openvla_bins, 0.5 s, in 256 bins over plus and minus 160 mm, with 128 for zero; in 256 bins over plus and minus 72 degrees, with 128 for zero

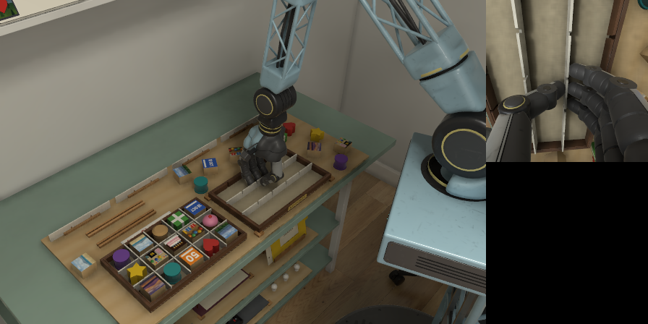R 51 42 1448, -10 72 68, -71 -53 46, 1, tips 0 -14 175, 30 11 178, 0 10 178, -30 10 178. Base. Camera 987, 2 -78 -63

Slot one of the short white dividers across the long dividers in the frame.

128 128 128 128 128 128 24 128 124 129 128 134 128 128 134 128 128 134 128 128 128 128
